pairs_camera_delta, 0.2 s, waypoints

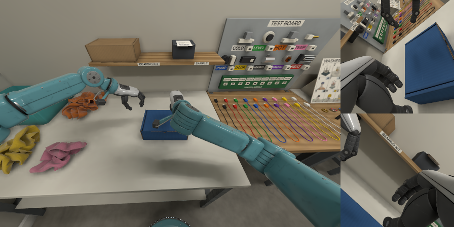R 17 -31 517, -2 28 96, -5 -96 28, 35, tips 15 25 124, 21 72 125, 5 76 125. L -174 -37 569, 2 62 79, -89 37 -27, 39, tips 15 -21 124, 21 -74 125, 4 -75 125. Base. Head 0 44. Camera 1327, 0 -72 -70

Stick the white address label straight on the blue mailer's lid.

R: position x=+9 y=-61 z=-4 rotation rx=+13.5 ry=-0.6 rz=+0.6 grip=-3 thumb thumb_x=+0 thumb_y=+1 thumb_z=+0 index index_x=+0 index_y=-1 index_z=+0 middle middle_x=+0 middle_y=-1 middle_z=+0 | L: position x=+8 y=-1 z=+5 rotation rx=+1.2 ry=+4.9 rz=+6.4 grip=+1 thumb thumb_x=+0 thumb_y=+0 thumb_z=+0 index index_x=+0 index_y=+0 index_z=+0 middle middle_x=+0 middle_y=+0 middle_z=+0 | base forward=+0 left=+0 turn_left=+0.0 | head pan=+0.1 tilt=+0.0
